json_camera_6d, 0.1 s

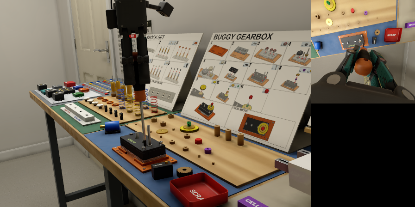R -39 -61 644, 7 97 24, 6 23 -97, 30. Camera 291, -6 -97 -24
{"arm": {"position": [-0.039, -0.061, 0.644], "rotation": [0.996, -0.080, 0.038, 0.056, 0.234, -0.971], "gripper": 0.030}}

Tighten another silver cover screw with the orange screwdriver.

{"arm": {"position": [-0.039, -0.058, 0.647], "rotation": [0.917, 0.040, -0.397, -0.394, 0.252, -0.884], "gripper": 0.021}}
